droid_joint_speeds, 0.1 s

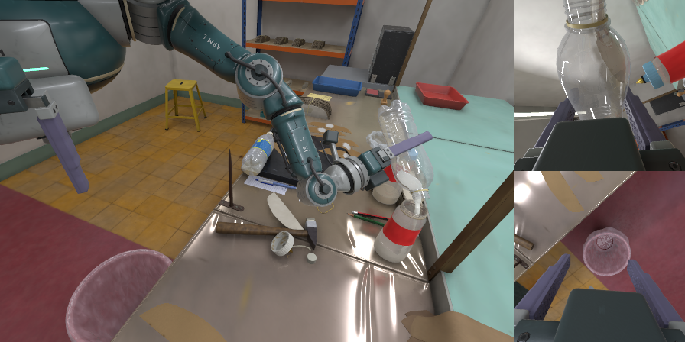R joints 92 4 -76 91 -88 104 -92, 294 24 1017, 0 0 -100, 0 -100 0, 80. L joints 62 46 -116 42 10 -92 16, 328 632 978, -2 98 21, -50 17 -85, 57. Torso joints 556. Camera 583 174 1208, -73 33 -59, 39 92 4

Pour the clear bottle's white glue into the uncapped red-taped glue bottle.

[0.00, 0.00, 0.00, 0.00, 0.00, 0.00, -0.01, 0.00, 0.03, -0.11, -0.11, -0.17, -0.06, 0.03, -0.46, 0.32, 0.000]
